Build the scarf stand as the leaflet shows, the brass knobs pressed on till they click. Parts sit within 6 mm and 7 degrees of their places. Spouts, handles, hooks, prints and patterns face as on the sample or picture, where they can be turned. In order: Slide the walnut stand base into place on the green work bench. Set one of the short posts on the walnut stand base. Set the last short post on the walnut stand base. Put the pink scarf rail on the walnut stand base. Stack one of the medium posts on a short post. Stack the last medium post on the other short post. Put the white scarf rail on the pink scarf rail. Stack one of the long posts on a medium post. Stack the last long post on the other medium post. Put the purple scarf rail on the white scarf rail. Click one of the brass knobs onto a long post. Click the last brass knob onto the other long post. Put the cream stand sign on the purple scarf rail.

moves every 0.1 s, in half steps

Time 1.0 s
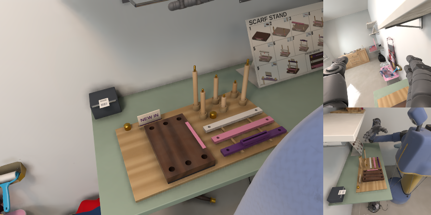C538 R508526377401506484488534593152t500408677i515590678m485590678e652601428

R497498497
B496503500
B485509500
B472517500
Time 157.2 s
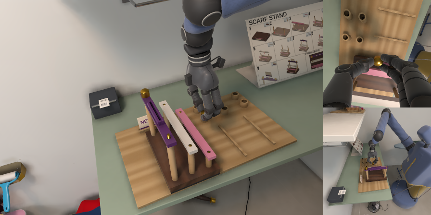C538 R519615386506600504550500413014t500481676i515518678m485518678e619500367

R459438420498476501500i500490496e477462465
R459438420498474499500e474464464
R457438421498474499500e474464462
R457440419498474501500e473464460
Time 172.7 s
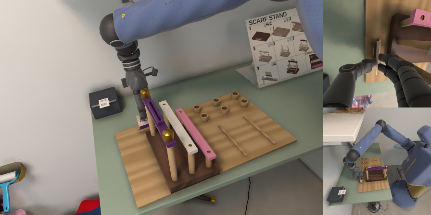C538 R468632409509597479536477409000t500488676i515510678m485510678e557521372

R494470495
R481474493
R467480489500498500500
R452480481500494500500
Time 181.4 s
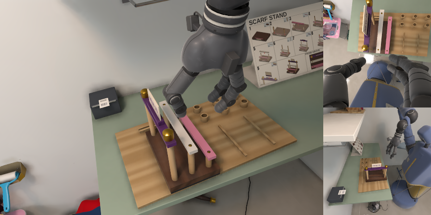C538 R512573339482596521592509538060t500458677i515541678m485540679e638475330

hold
hold
hold
hold
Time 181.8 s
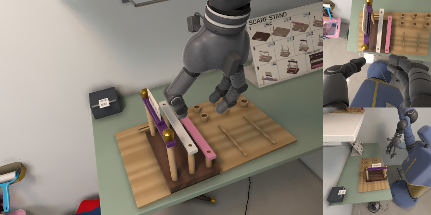C538 R512573339482596520592509538060t500458677i515541678m485540679e638476330

hold
hold
hold
hold
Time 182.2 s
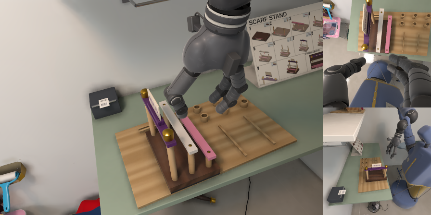C538 R512573339482596520592509538060t500458677i515541678m485540679e638476330

hold
hold
hold
hold
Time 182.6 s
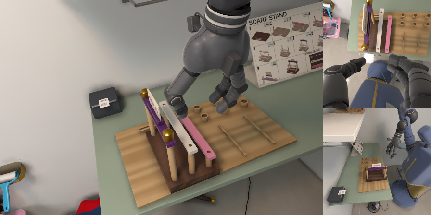C538 R512573339482596520592509538060t500458677i515541678m485540679e638476330

done
